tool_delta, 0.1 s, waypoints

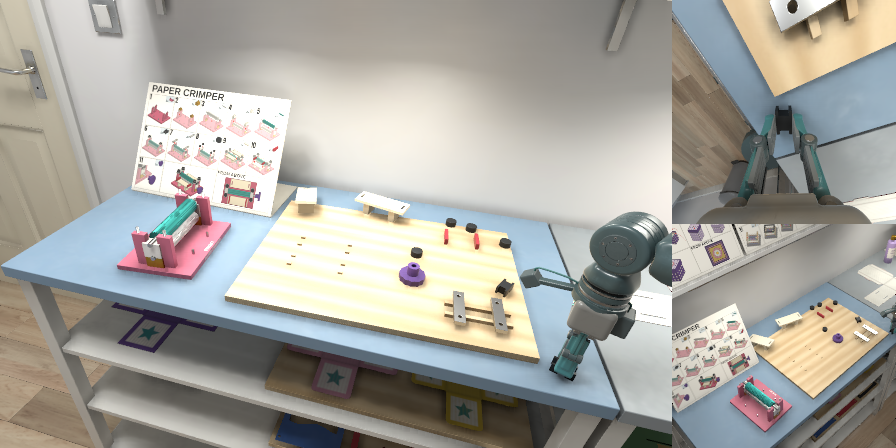R 396 502 435, 0 100 0, 58 0 81, 20. Base. Camera 529, 3 52 85, 100 -5 0

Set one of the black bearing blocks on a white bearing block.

R504499471501499501481 B500500500
